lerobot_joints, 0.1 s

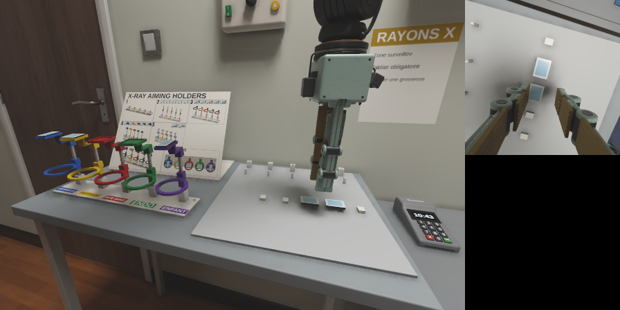R joints 38 45 108 1 28 41, 613 -451 91, -1 2 -100, -99 -16 0, 47. Torso joints 170. Camera 136 -400 284, 90 30 -31, 31 -95 -1
{"j1.pos": 38.1, "j2.pos": 44.6, "j3.pos": 108.4, "j4.pos": 1.4, "j5.pos": 27.9, "j6.pos": 41.5, "grip.pos": 27, "t1.pos": 169.5}

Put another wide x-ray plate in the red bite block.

{"j1.pos": 38.8, "j2.pos": 46.4, "j3.pos": 106.5, "j4.pos": 0.0, "j5.pos": 26.6, "j6.pos": 46.5, "grip.pos": 27, "t1.pos": 169.6}
